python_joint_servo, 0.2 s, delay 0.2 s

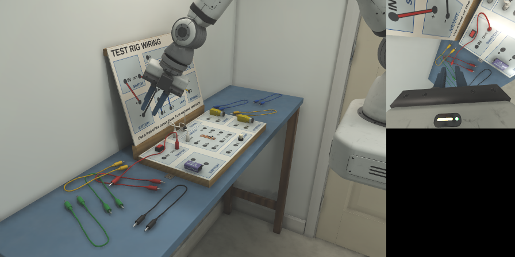R joints -25 35 107 23 10 60, 622 273 1021, 41 26 -88, -73 -48 -48, 22. Torso joints 613. Base. Camera 91 908 1346, 48 -77 -43, -85 -53 0
arm.servo_j([-0.429, 0.619, 1.866, 0.396, 0.171, 1.047])
arm.gripper.move(0.022)
torso.move(0.613)
base.move(0.000, 0.000, 0.000)

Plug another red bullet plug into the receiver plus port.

arm.servo_j([-0.436, 0.679, 1.754, 0.408, 0.281, 1.199])
